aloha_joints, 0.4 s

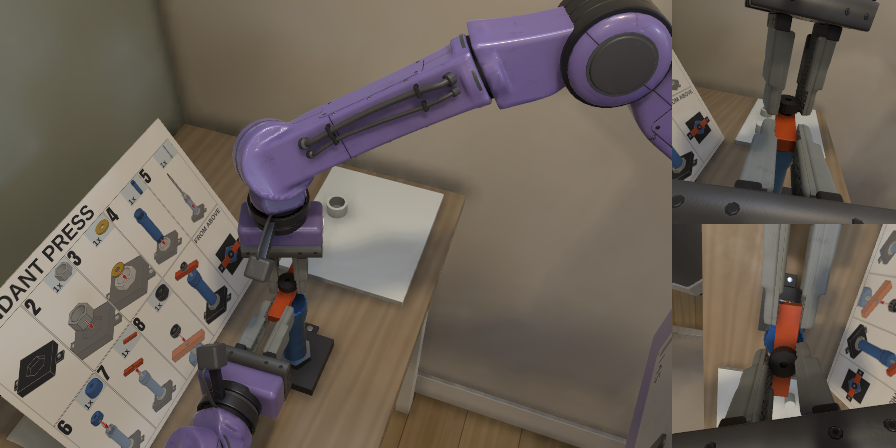R joints 135 -12 24 74 10 -72 112, 555 -28 203, -1 0 -100, 88 47 0, 24. L joints 103 38 45 95 65 -49 49, 547 17 182, 19 -98 -9, -98 -19 0, 19. Torso joints 770. Base. Camera 256 383 871, 32 -58 -74, -88 -48 -1
[1.796, 0.658, 0.787, 1.652, 1.134, -0.850, 0.850, 0.20, 2.361, -0.202, 0.418, 1.289, 0.176, -1.265, 1.951, 0.26, 0.770, 0.000, 0.000, 0.000]

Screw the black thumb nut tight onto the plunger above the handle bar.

[1.795, 0.662, 0.791, 1.660, 1.140, -0.836, 0.835, 0.36, 2.308, -0.102, 0.546, 1.289, -0.011, -1.294, 1.432, 0.37, 0.770, 0.000, 0.000, 0.000]
